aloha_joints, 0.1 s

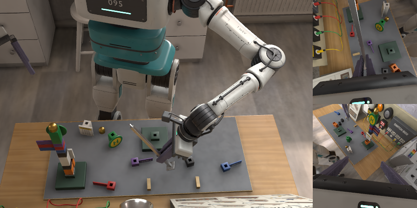R joints 78 90 -68 122 112 -68 -29, 406 -279 292, 29 50 -82, 86 -50 0, 128. L joints 57 62 -66 102 92 -69 -46, 464 232 120, 9 -43 -90, -98 -18 -1, 9. Torso joints 388. Base. Camera 1043 341 1148, -61 -14 -78, -23 97 1
[1.002, 1.080, -1.156, 1.773, 1.614, -1.201, -0.809, 0.07, 1.362, 1.563, -1.181, 2.128, 1.951, -1.182, -0.506, 1.00, 0.388, 0.000, 0.000, 0.000]

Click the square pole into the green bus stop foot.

[0.828, 1.276, -1.085, 1.972, 1.806, -0.947, -0.895, 0.00, 1.362, 1.563, -1.180, 2.129, 1.950, -1.182, -0.505, 1.00, 0.388, 0.000, 0.000, 0.000]
